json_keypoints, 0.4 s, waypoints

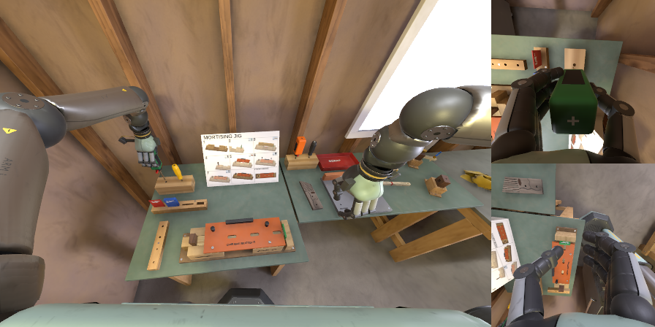R 380 -286 1210, 0 -1 -100, -96 -29 0, 30, tips 0 -25 145, 23 23 146, 0 23 146, -23 23 146. L 657 436 1098, -1 14 -99, 100 7 0, 36, tips 0 27 145, 23 -23 147, 0 -26 147, -23 -24 147. Base. Camera 136 2 1648, 68 1 -74, 1 -100 0
{"right": {"points": [380.4, -284.6, 1329.5, 404.1, -278.4, 1209.5, 356.6, -293.0, 1209.6], "thumb": [0.0, -24.8, 144.6], "index": [23.0, 23.1, 146.3], "middle": [0.0, 22.6, 146.4], "ring": [-23.0, 22.9, 146.5]}, "left": {"points": [658.9, 419.9, 1216.7, 685.1, 438.3, 1097.7, 629.3, 434.2, 1097.9], "thumb": [0.0, 27.4, 144.6], "index": [23.0, -23.1, 146.8], "middle": [0.0, -26.2, 146.8], "ring": [-23.0, -23.8, 146.7]}, "base": [0.0, 0.0, 0.000]}

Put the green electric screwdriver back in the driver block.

{"right": {"points": [380.1, -285.0, 1329.6, 403.8, -278.8, 1209.5, 356.2, -293.4, 1209.6], "thumb": [0.0, -25.1, 144.7], "index": [23.0, 23.2, 146.2], "middle": [0.0, 22.8, 146.2], "ring": [-23.0, 23.3, 146.3]}, "left": {"points": [661.5, 425.8, 1214.2, 682.0, 444.1, 1095.6, 640.9, 441.7, 1095.3], "thumb": [0.0, -1.2, 133.5], "index": [23.0, -7.5, 141.7], "middle": [0.0, -8.0, 140.8], "ring": [-23.0, -9.4, 142.4]}, "base": [0.1, -0.1, 0.000]}
